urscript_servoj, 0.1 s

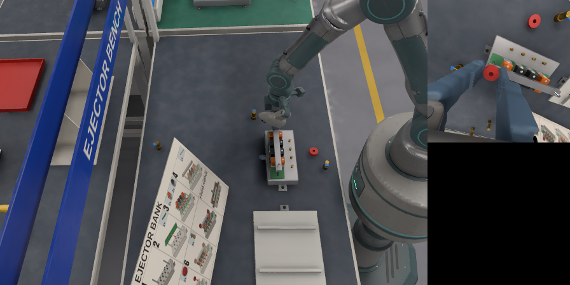R joints 13 27 126 -1 27 -27, 446 -95 114, -1 0 -100, -25 97 0, 28. Torso joints 269. Base. Camera 442 728 1227, 15 -54 -83, -98 -18 -6
servoj([0.2219, 0.4717, 2.1986, -0.0097, 0.4741, -0.4662])
rq_move(174)
set_torso([0.269])
set_base([0.000, 0.000, 0.0000])

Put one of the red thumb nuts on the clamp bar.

servoj([0.2207, 0.4842, 2.1825, 0.0016, 0.4722, 0.0134])
rq_move(205)
set_base([0.000, 0.000, 0.0001])
